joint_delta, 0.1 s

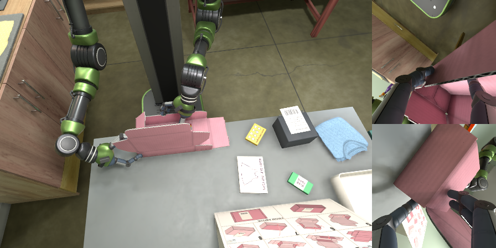R joints 14 14 70 52 -81 -147, 532 -121 79, -21 96 -19, -67 0 74, 57, tips 0 -39 145, 12 34 145, -12 37 146. L joints -19 -13 112 5 -67 -118, 405 4 49, -7 -65 -76, 83 38 -40, 75, tips 0 75 146, 12 -8 148, -12 -26 147. Torso joints 659. Base. Camera 843 67 819, -46 1 -89, 12 99 -5

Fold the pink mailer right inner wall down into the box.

R486398642477604555483t500505500i500499501m500499500 L513513470526478495503t500504498i500503499m500500500 T499 B500500500
